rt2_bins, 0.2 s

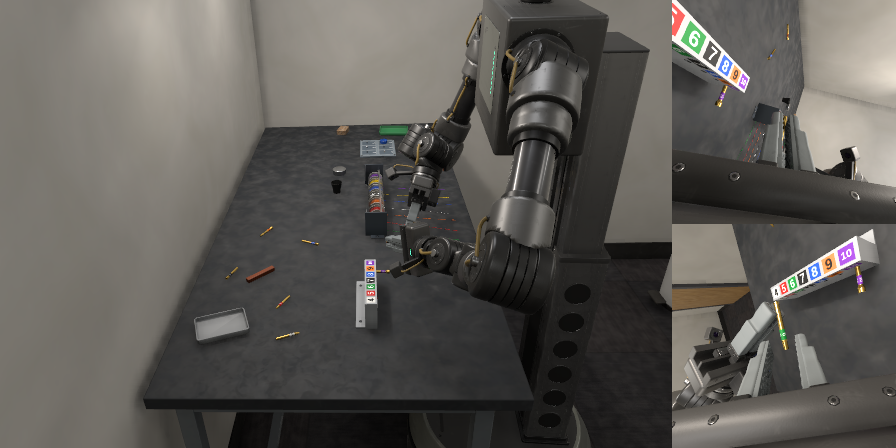R 299 127 182, 27 68 -68, 2 -71 -71, 26. L 337 157 169, 57 -76 -31, 14 -29 95, 5. Base. Camera 321 1231 835, 12 -86 -50, -99 -11 -4

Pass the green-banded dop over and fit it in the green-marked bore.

0 130 133 123 128 128 128 195 128 128 128 128 128 128 255 128 128 128
